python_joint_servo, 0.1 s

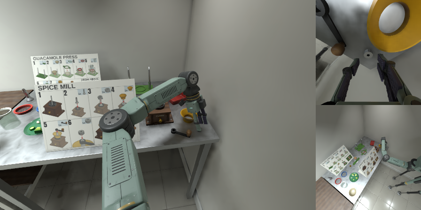R joints -18 88 80 80 70 91 -111, 715 -289 48, -28 -31 -91, 74 -67 1, 49. Torso joints 618. Base. Head -7 37. Camera 243 -11 543, 80 -10 -60, -12 -99 0
arm.servo_j([-0.323, 1.544, 1.392, 1.392, 1.227, 1.588, -1.930])
arm.gripper.move(0.049)
torso.move(0.618)
base.move(0.000, 0.000, 0.000)
head.move(-0.122, 0.638)

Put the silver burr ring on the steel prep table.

arm.servo_j([-0.341, 1.621, 1.356, 1.403, 1.232, 1.630, -1.853])
arm.gripper.move(0.072)
